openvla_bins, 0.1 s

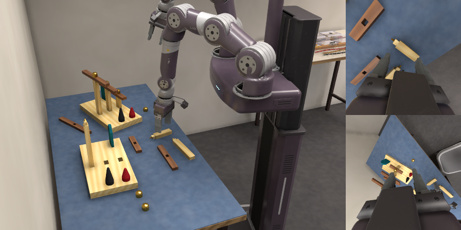R -82 -360 1662, -29 75 60, 92 38 -4, 48. L -43 45 1542, -8 83 55, 49 -45 75, 70. Base. Camera 845, -1 -88 -48

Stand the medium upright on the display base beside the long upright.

128 128 128 128 128 128 130 141 131 120 117 145 125 190 128 128 128
